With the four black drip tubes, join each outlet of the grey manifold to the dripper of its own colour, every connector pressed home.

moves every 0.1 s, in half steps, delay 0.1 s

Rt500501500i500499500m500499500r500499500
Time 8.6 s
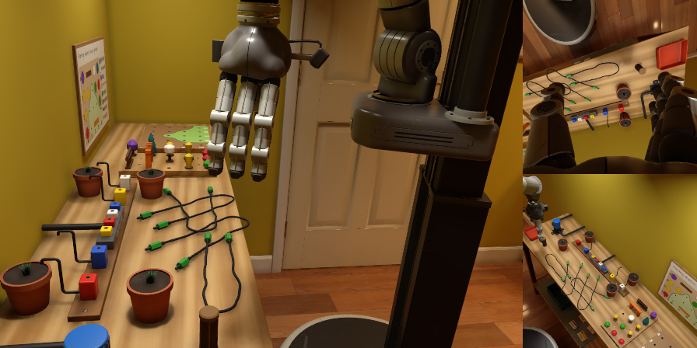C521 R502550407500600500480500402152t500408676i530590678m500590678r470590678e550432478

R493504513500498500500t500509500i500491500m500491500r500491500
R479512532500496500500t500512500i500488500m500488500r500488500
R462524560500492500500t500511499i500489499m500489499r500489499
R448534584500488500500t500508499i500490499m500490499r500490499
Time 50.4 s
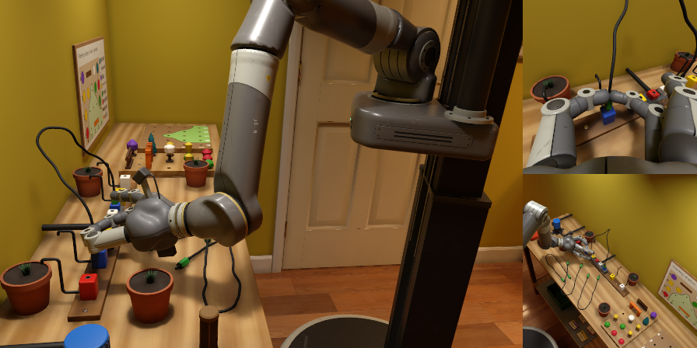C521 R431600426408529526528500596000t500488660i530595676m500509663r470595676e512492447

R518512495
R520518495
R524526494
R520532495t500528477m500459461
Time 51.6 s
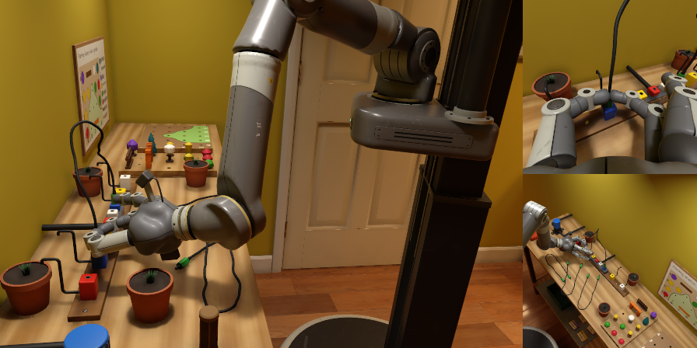C521 R432602425408529526527500596000t500488661i530595676m500509664r470595676e513492446

R511506499
hold
hold
R500500500500500500500
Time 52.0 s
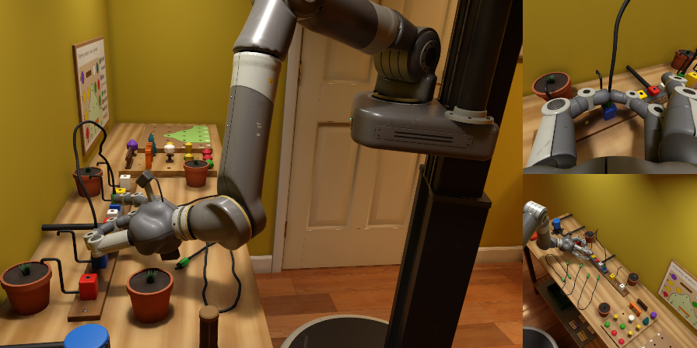C521 R432602425408529526527500596000t500488661i530595676m500509664r470595676e513492446

hold
hold
hold
R500500500500500500500
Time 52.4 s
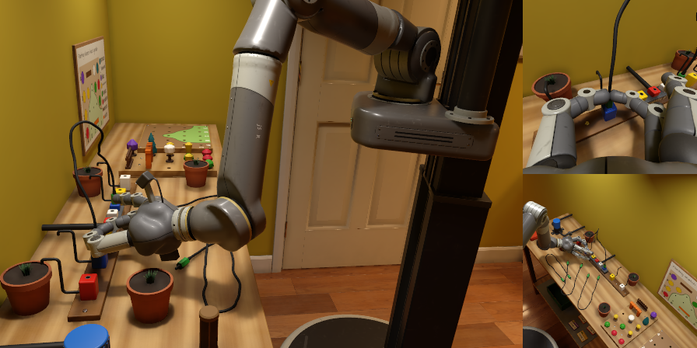C521 R432602425408528526527500596000t500488661i530595676m500509664r470595676e513493445

hold
hold
hold
Rm500458462
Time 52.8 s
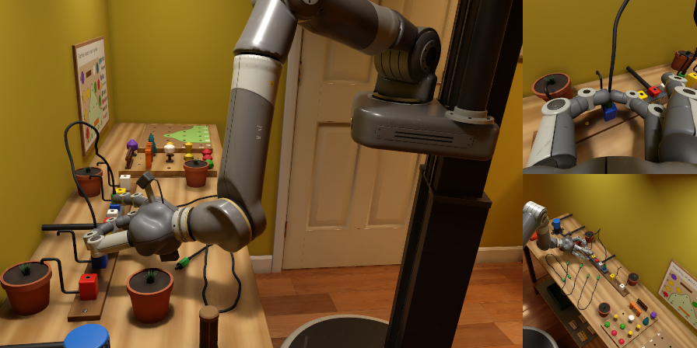C521 R432602425408528526527500596000t500488661i530595676m500509664r470595676e513493445

R505502502500500496500t500522482i500505497m500466469r500505498
R512504500499500494500t500506491i500517491m500488486r500515492
R513506499499500494500t500490496i500521488m500510495r500522487
R513506499t500486498i500520487m500515497
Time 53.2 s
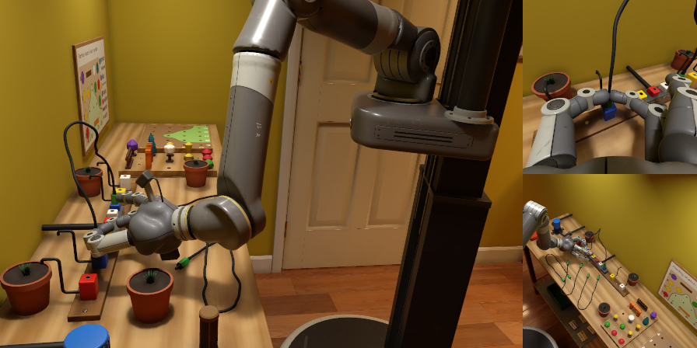C521 R432602425408529526527500596000t500487660i530605671m500509662r470604672e513492446

Rt500486499i500513490m500517499r500515489
Ri500510492m500510501r500510492
Rt500497500m500503500r500507494
Rm500499501
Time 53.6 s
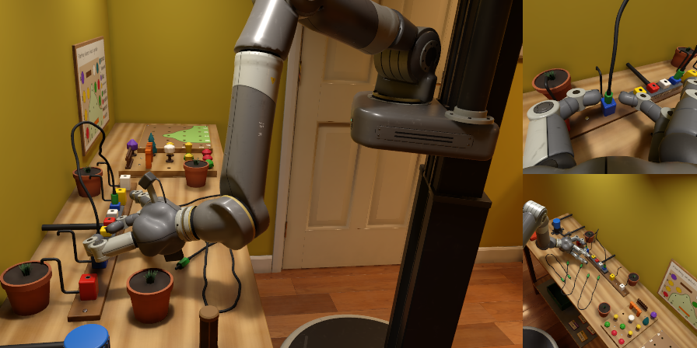C521 R434603425409531526527500596028t500473658i530622659m500525659r470622659e513492446

hold
R502498499i500501499
R515488498
R534472495
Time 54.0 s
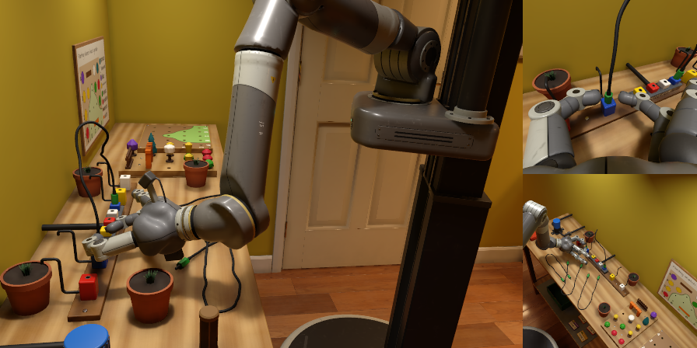C521 R434602425409531526527500596026t500474658i530624657m500524660r470624657e513492446

R550446495
R561420503500502500500
R565422526489512492500
R565440551472526483500e523404554
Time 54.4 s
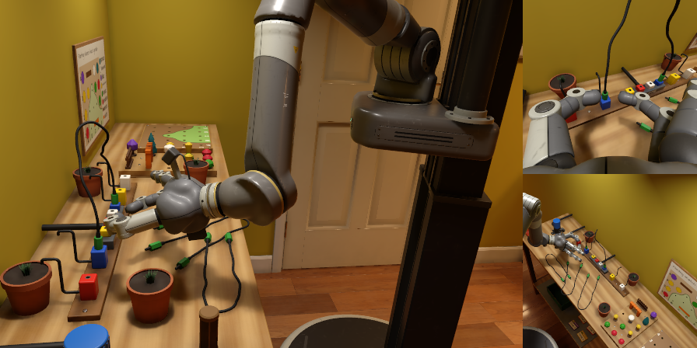C521 R444591424409531526527500596026t500474658i530625657m500523660r470624657e519479446

R560462563465538478500
R558478566464546477500
R557486565468550479500
R554488564470554480500
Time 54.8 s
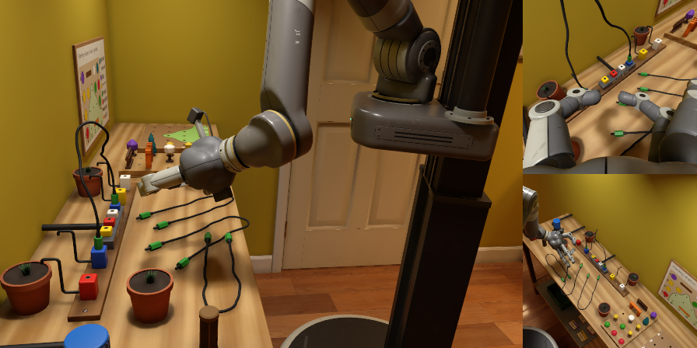C521 R459582437422551537551517584026t500474658i530625657m500523660r470624657e524460458

R551488566472556483500
R543488565474558487500e505466550
R525492562473558488500
R503494558467556491500
